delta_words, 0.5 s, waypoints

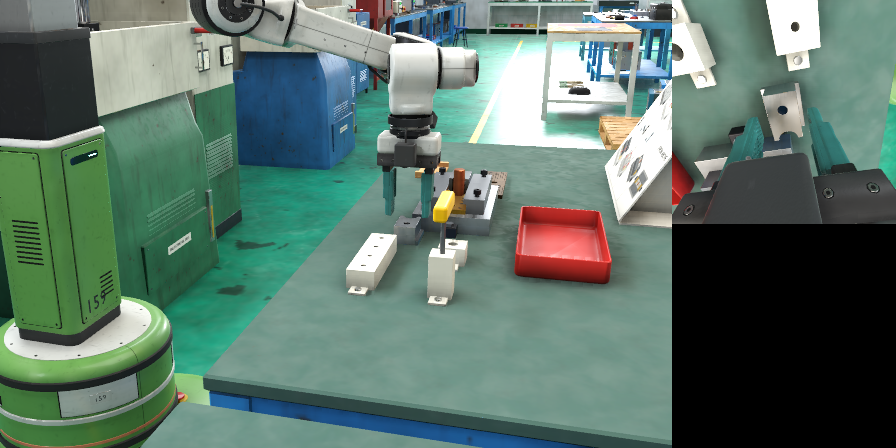R 115 344 1135, 0 100 0, -96 0 27, 49. Base. Camera 398, 0 31 95, 100 1 0

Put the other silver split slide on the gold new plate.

R down 22 away 1 tipaway 0 B500500500
